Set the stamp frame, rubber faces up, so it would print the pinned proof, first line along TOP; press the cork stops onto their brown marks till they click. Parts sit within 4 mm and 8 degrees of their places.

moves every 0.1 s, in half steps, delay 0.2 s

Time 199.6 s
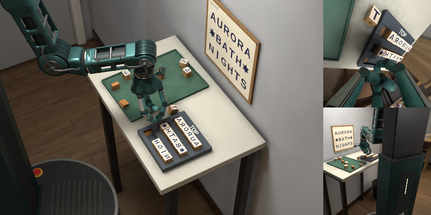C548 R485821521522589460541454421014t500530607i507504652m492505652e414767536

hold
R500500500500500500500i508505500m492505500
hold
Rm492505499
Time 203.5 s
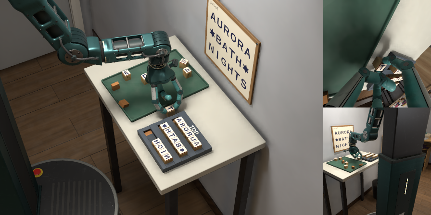C548 R497833546522587457539451422034t500530606i520511653m480512654e427763544

Ri490494499m512493497
Ri489493497
hold
hold
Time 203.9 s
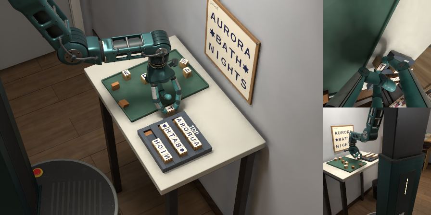C548 R497832547522587457539451422033t500530606i519511657m481511657e427763544

R500494498
R500484498
R500470500
R497460496
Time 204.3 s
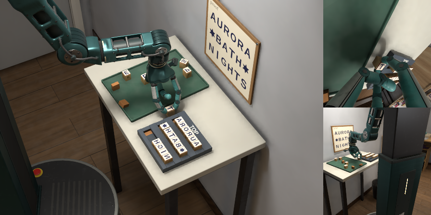C548 R496831546522587457539451422032t500530606i519511657m481511657e427763544

R493458483
R484464464500500502500
R473478438
R462490411502500502500
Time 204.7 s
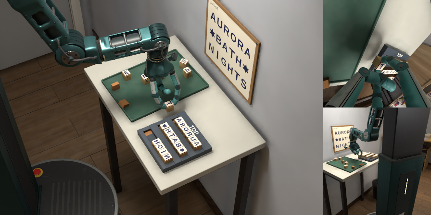C548 R495823544522588457539452422032t500530607i519511657m481511657e425763543

R456498400502498500500
R454500402500498500500
R465502425
R477504451
